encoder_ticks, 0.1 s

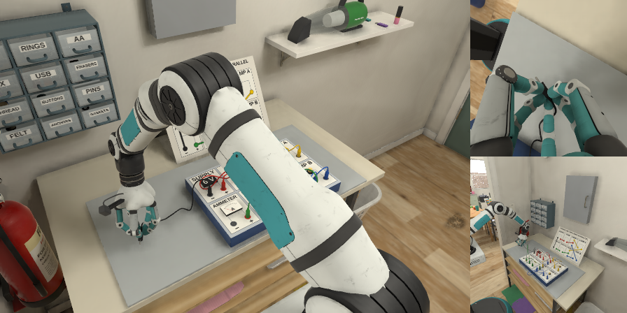R joints -12 55 81 12 58 29, 602 157 60, -27 12 -96, 87 -40 -29, 17, tips 0 -26 133, 10 -3 140, 6 9 147, -7 10 147, -12 -3 141. Torso joints 729. Base. Camera -35 255 811, 66 -41 -63, -52 -85 1
1914,2673,2971,2180,2712,2377,17,0,-26,133,10,-3,140,6,9,147,-7,10,147,-12,-3,141,729,0,0,2048

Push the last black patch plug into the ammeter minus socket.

1914,2673,2971,2180,2712,2377,0,0,-16,138,0,0,133,-2,0,142,4,2,141,-3,-1,135,729,0,0,2048
